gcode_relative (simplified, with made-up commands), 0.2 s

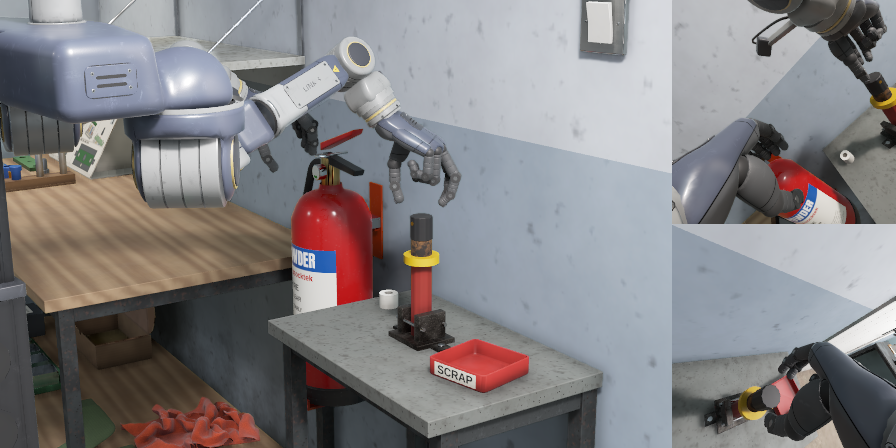R 613 14 240, 0 0 -100, 65 -76 0, 55, tips 15 12 124, 24 82 125, 6 82 125, -10 40 66, -21 39 60. L 527 248 282, 34 2 -94, -91 24 -33, 56, tips 15 -12 124, 21 -82 125, 4 -82 125, -12 -83 122, -27 -85 109. Base. Camera -450 -1202 620, 57 78 -25, 80 -60 -2

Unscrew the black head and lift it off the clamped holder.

T1 G91 G1 X0.0 Y-0.7 Z-15.3 A-0.3 B0.0 C0.0 S46.3
T1 M100 (thumb) -0.1 5.3 0.0
T1 M100 (index) 0.0 -5.2 0.0
T1 M100 (middle) 0.0 -5.1 0.0
T2 G91 G1 X0.0 Y0.0 Z0.0 A0.0 B0.0 C0.0 S55.8
